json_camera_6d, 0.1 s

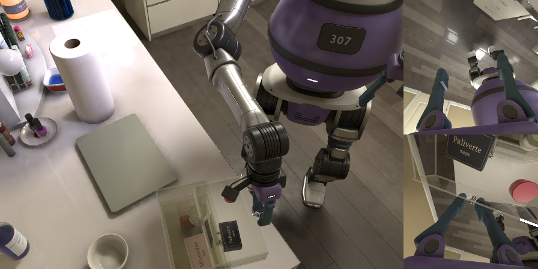R 134 179 789, 7 79 61, -24 -58 77, 20. L 421 -66 780, 1 61 79, -96 -21 17, 100. Camera 892, -1 -61 -79
{"right": {"position": [0.134, 0.179, 0.789], "rotation": [-0.968, 0.201, -0.151, -0.242, -0.585, 0.774], "gripper": 0.020}, "left": {"position": [0.421, -0.066, 0.780], "rotation": [-0.272, 0.760, -0.590, -0.962, -0.212, 0.171], "gripper": 0.100}}

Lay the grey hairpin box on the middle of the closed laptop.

{"right": {"position": [0.135, 0.177, 0.789], "rotation": [-0.968, 0.197, -0.157, -0.245, -0.589, 0.770], "gripper": 0.060}, "left": {"position": [0.421, -0.066, 0.780], "rotation": [-0.272, 0.761, -0.589, -0.962, -0.212, 0.171], "gripper": 0.100}}
